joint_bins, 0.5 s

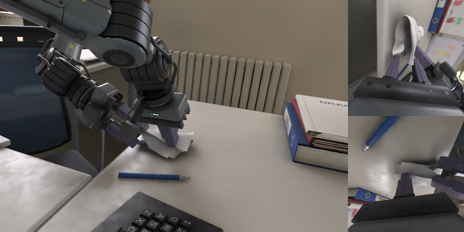R joints 32 17 -50 59 -46 -24 11, 522 -48 37, 19 46 -87, -97 24 -9, 0. L joints 30 2 -113 59 54 -51 -26, 445 -56 41, 87 -9 -49, 49 -5 87, 36. Torso joints 529. Base. Camera 599 -557 291, -14 92 -36, 98 18 7

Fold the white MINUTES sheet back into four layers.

128 128 128 127 128 128 128 0 129 138 153 152 97 114 127 75 128 128 128 128
